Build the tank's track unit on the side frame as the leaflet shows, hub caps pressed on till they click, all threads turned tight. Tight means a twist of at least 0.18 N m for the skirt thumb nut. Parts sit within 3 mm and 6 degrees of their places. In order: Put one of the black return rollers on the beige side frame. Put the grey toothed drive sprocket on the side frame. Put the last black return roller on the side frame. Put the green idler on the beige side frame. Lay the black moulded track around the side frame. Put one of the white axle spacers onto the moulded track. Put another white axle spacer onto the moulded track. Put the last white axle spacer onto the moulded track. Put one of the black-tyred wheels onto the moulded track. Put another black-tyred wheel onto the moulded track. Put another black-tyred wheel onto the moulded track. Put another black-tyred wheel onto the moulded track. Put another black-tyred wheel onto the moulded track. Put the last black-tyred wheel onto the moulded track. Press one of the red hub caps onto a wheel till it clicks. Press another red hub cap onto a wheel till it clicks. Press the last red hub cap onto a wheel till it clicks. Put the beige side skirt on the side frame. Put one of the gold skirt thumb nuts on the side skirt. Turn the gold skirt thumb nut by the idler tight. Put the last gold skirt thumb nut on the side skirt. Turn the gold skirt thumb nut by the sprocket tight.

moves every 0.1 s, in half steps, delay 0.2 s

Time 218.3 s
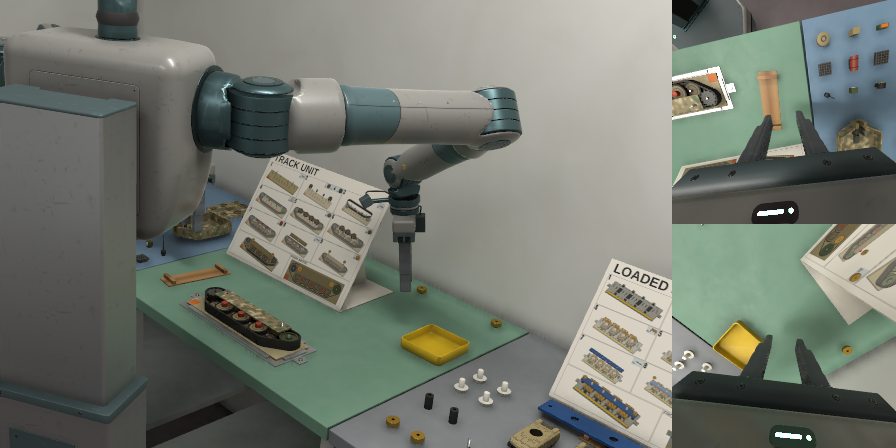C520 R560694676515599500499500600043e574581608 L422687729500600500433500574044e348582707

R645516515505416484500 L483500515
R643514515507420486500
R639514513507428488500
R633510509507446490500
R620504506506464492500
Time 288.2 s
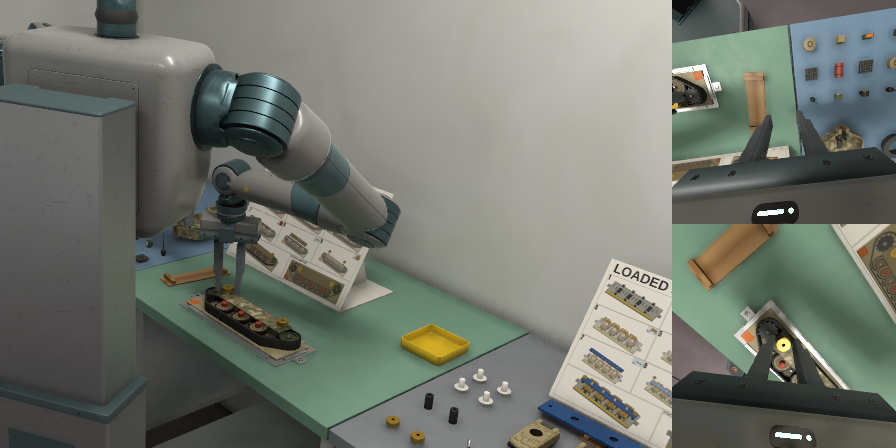C520 R454706679500600501599499510033e528638636 L418688734500600500430500572044e346582707

R502498498498352500500
R502498498500354500500
R500498498500354502500
R500498496500352502500
R500496498500352500500
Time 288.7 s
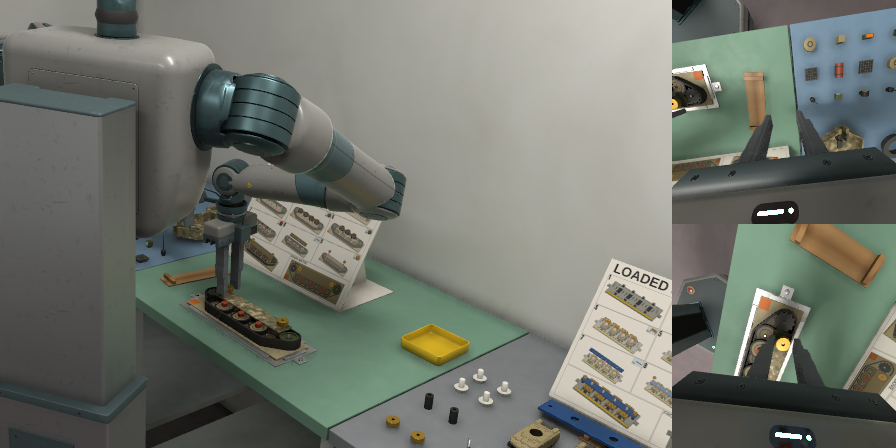C520 R454706679500600501539499592033e530626643 L418688733500600500430500572044e346582707

R500496498500352500500
R500498498500352500500
R500498498500352500500
R500498498500352500500
R500498498500352500500
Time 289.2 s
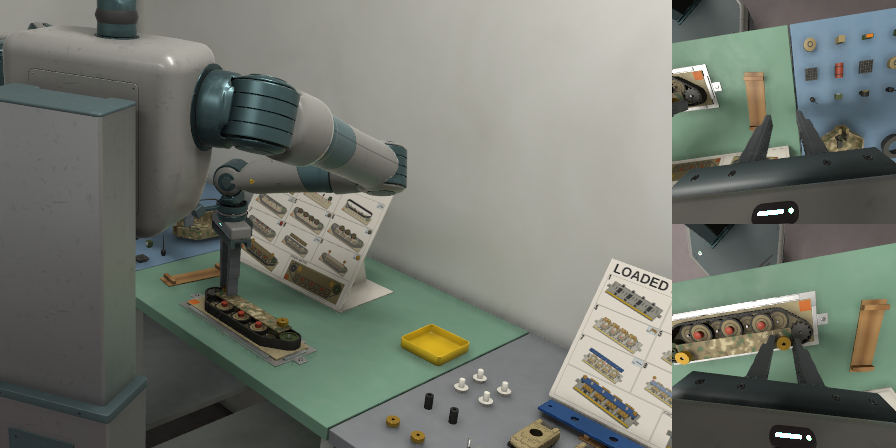C520 R454706679500600501438499578033e531615649 L418688733500600500430500572044e346582707

R500498498500360498500e487448529
R500498498500400498500
R500498498500446500467
R500498496
hold
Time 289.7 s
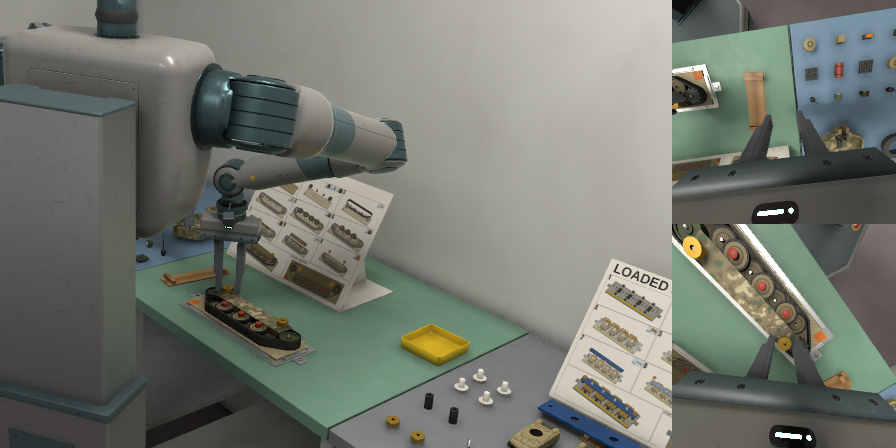C520 R454706679500600500400500505024e529607654 L418688734500600500430500572044e346582707

hold
R502498498500508500500
R502498498500548500500
R502498498500592500500
R500498498500626500500
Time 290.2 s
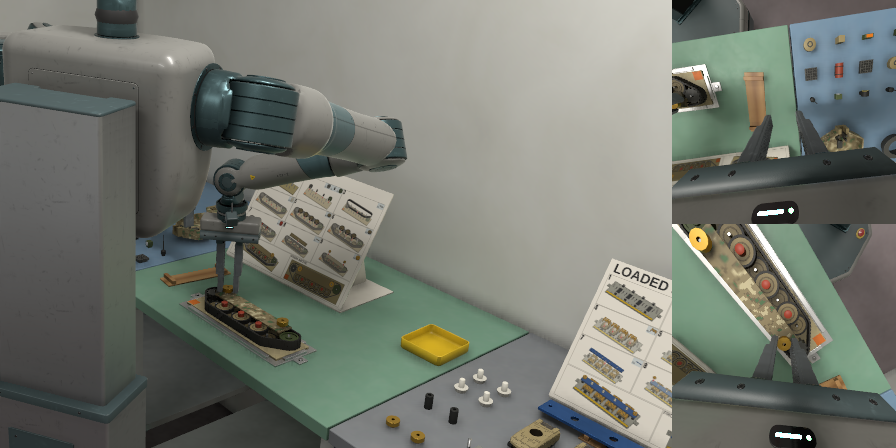C520 R454706679500600500401500510023e529607653 L418688734500600500430500572044e346582707

R500498498500642500500
R500498498500646500500
R500498498500648500500
R500498498500648502500
R500498498500648502500
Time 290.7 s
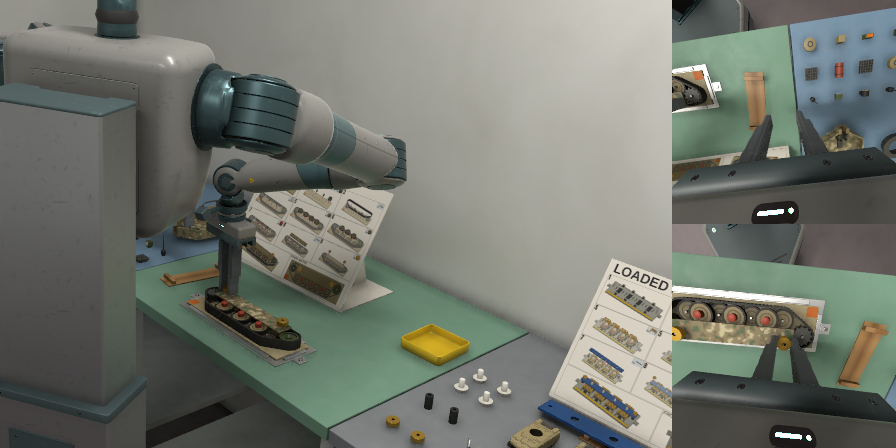C520 R454706679500600500453500588023e530617648 L418688733500600500430500572044e346582707

R500498498500648502500
R500498500500648500500e497548474
R500496500500648500500
R500496500500648500500
R500496500500648502500
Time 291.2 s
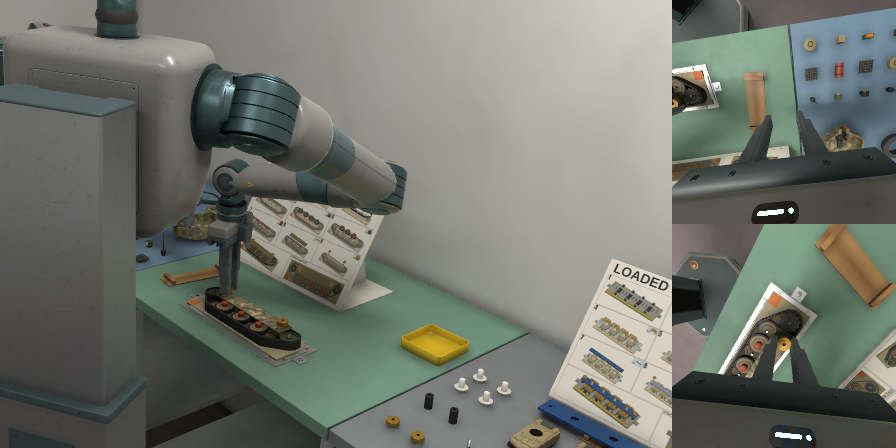C520 R454706679500600500555500584023e530628642 L418688733500600500430500572044e346582707

R500496500502648500500
R500496502502650500500
R502496502502650500500
R502496502502648500500
R502496502502648500500
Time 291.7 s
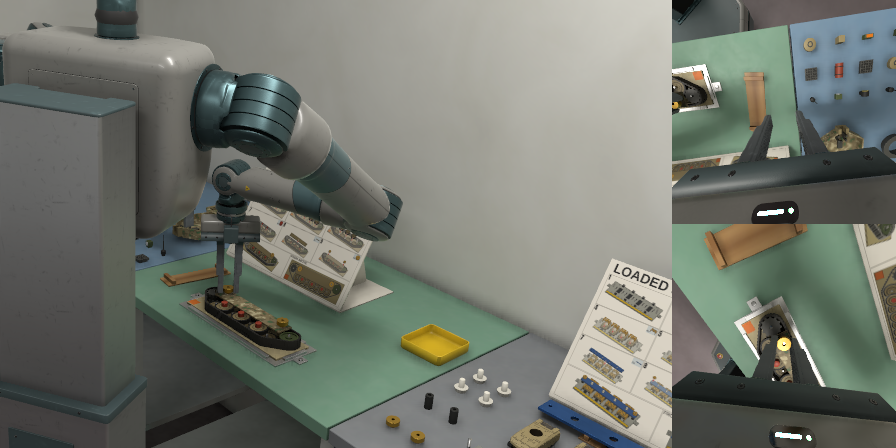C520 R454706678500600500600500492023e527640635 L418688733500600500430500572044e346582707

R502496502502648500500
R502496502502648500500
R504496502500648500500
R504496500500642500500
R504496500500602500500
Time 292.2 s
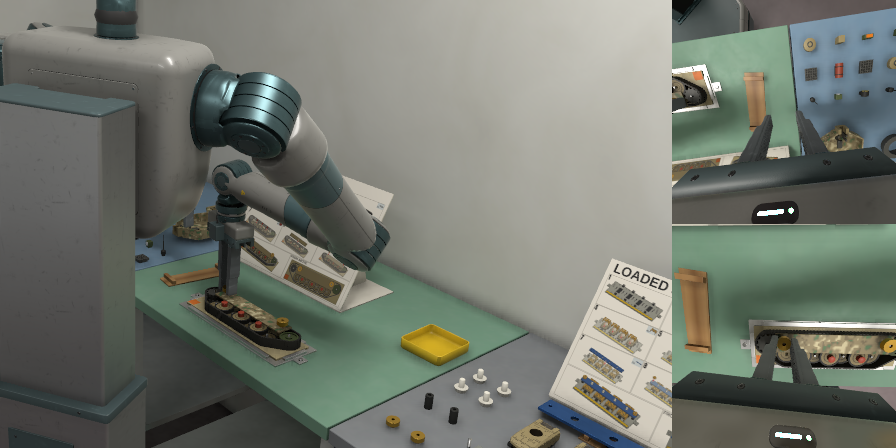C520 R454706679500600500541500409023e520652627 L418688733500600500430500572044e346582707

hold
R504496500500520498500
hold
hold
hold
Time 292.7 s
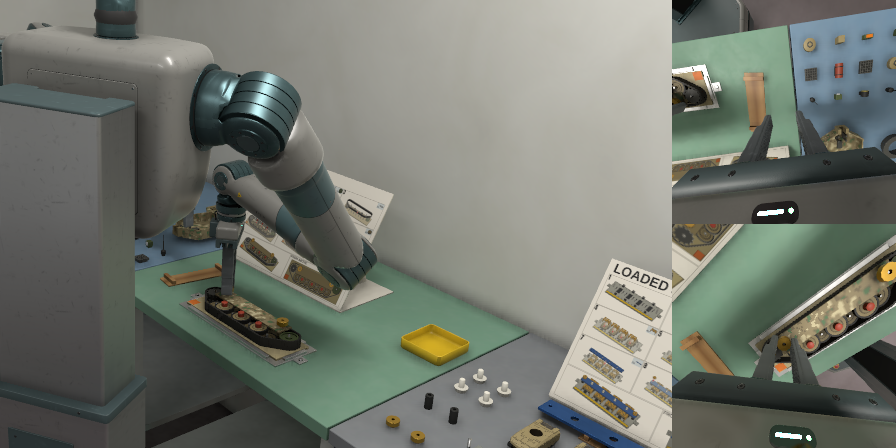C520 R454706679499600500497500400023e516657623 L418688734500600500430500572044e346582707

R504496500502452498510
R504496500502404498500
R502496498500366500500
R500498498500356500500
R500498496500352500500
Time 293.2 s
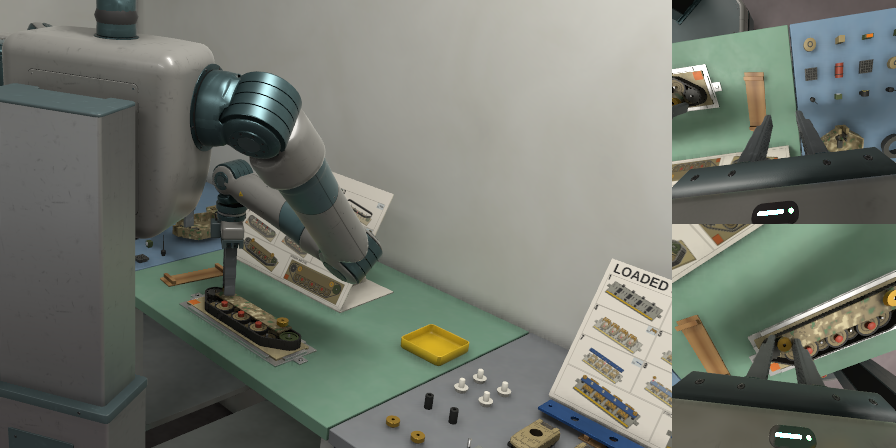C520 R454705679500600501538500407033e520652627 L418688733500600500430500572044e346582707

R500498496500352500500
R500498496500352500500
R500498498498352500500
R500498498498352500500
R502498498500352500500
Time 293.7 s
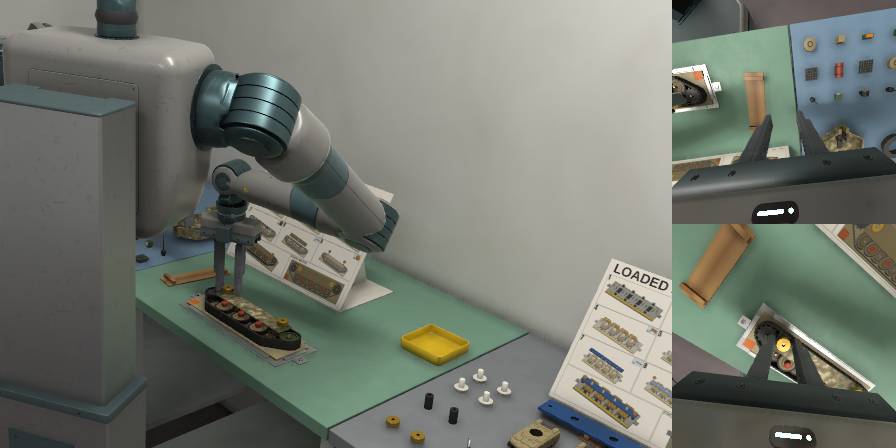C520 R454706679500600501599500489033e527640635 L418688733500600500430500572044e346582707

R502498498500354502500
R500498496500354502500
R500498498500352500500
R500498496500352500500
R500496498500352500500
